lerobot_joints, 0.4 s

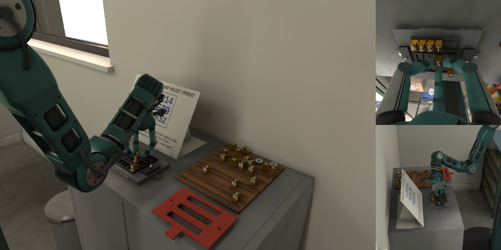R joints -25 12 111 36 -99 147, 373 222 958, -16 4 -99, -26 -97 0, 22, tips 0 -20 153, 17 10 152, -17 10 153. Torso joints 764. Base. Camera 89 -520 1426, 49 76 -43, 84 -54 0
{"j1.pos": -24.6, "j2.pos": 12.1, "j3.pos": 111.0, "j4.pos": 36.0, "j5.pos": -98.8, "j6.pos": 146.6, "grip.pos": 15, "thumb_x.pos": 0.0, "thumb_y.pos": -19.7, "thumb_z.pos": 152.5, "index_x.pos": 16.7, "index_y.pos": 9.7, "index_z.pos": 152.4, "middle_x.pos": -16.9, "middle_y.pos": 9.8, "middle_z.pos": 152.5, "t1.pos": 763.9, "forward.pos": 0.0, "left.pos": 0.0, "turn_left.pos": 0.0}

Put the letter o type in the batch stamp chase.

{"j1.pos": -13.9, "j2.pos": 16.4, "j3.pos": 108.3, "j4.pos": 37.9, "j5.pos": -100.8, "j6.pos": 142.0, "grip.pos": 15, "thumb_x.pos": 0.0, "thumb_y.pos": -19.1, "thumb_z.pos": 152.5, "index_x.pos": 16.1, "index_y.pos": 9.1, "index_z.pos": 152.4, "middle_x.pos": -17.2, "middle_y.pos": 9.8, "middle_z.pos": 152.5, "t1.pos": 763.9, "forward.pos": -0.2, "left.pos": 0.0, "turn_left.pos": 0.0}
